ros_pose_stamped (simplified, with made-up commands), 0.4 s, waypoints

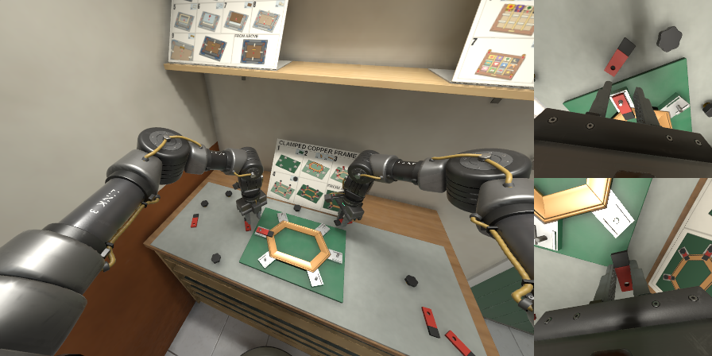R 607 -252 77, 0 0 -100, 96 28 0, 23. L 583 110 77, -4 -2 -100, 64 -77 0, 36. Base. Camera 135 8 690, 76 8 -65, 10 -99 0
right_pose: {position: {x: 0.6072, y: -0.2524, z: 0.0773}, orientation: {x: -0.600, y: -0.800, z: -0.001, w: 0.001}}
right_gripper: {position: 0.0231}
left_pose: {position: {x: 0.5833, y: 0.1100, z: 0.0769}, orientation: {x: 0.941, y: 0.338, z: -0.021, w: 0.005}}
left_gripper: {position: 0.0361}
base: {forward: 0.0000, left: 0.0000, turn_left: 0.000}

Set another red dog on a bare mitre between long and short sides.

right_pose: {position: {x: 0.5757, y: -0.1703, z: 0.0747}, orientation: {x: -0.386, y: -0.922, z: 0.001, w: -0.001}}
right_gripper: {position: 0.0000}
left_pose: {position: {x: 0.6061, y: 0.1456, z: 0.0559}, orientation: {x: 0.988, y: 0.153, z: -0.007, w: -0.003}}
